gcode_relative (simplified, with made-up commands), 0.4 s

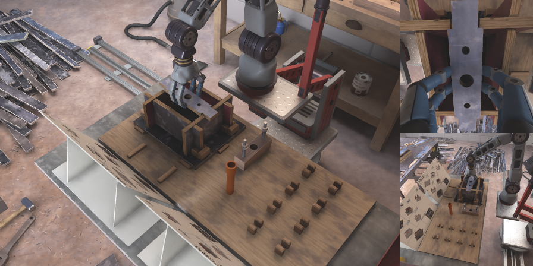R 670 -9 1044, 0 4 -100, 100 2 0, 51, tips 18 -33 146, 18 34 146, -18 34 147, -18 -33 146. Camera 1382 783 1984, -48 -49 -73, -70 71 -2

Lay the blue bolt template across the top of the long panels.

G91 G1 X-0.6 Y-1.0 Z-9.3 A3.6 B-0.3 C-0.1 S35.7
